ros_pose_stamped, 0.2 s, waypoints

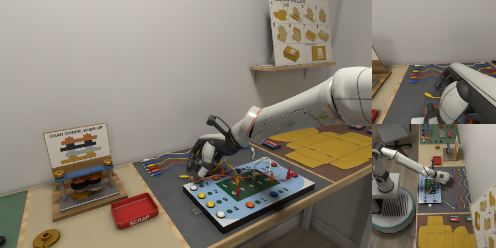R 679 -11 22, 18 53 -83, 94 -33 -1, 33, tips 23 29 160, 22 104 162, 9 61 105, -14 57 92, -30 56 83. Base. Camera 90 312 419, 84 -45 -31, -48 -88 -3
pose: {position: {x: 0.6787, y: -0.0114, z: 0.0215}, orientation: {x: -0.781, y: -0.551, z: -0.239, w: 0.173}}
gripper: {position: 0.0327}
thumb: {thumb_x: 0.0231, thumb_y: 0.0286, thumb_z: 0.1605}
index: {index_x: 0.0222, index_y: 0.1038, index_z: 0.1616}
middle: {middle_x: 0.0092, middle_y: 0.0614, middle_z: 0.1047}
ring: {ring_x: -0.0136, ring_y: 0.0568, ring_z: 0.0919}
little: {little_x: -0.0305, little_y: 0.0558, little_z: 0.0825}
base: {forward: 0.0000, left: 0.0000, turn_left: 0.000}

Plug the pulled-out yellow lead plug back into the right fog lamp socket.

pose: {position: {x: 0.6707, y: -0.0150, z: 0.0357}, orientation: {x: -0.779, y: -0.552, z: -0.243, w: 0.170}}
gripper: {position: 0.0476}
thumb: {thumb_x: 0.0211, thumb_y: 0.0141, thumb_z: 0.1621}
index: {index_x: 0.0221, index_y: 0.1040, index_z: 0.1615}
middle: {middle_x: 0.0092, middle_y: 0.0615, middle_z: 0.1057}
ring: {ring_x: -0.0136, ring_y: 0.0566, ring_z: 0.0934}
little: {little_x: -0.0301, little_y: 0.0560, little_z: 0.0839}
base: {forward: -0.0002, left: 0.0001, turn_left: 0.000}
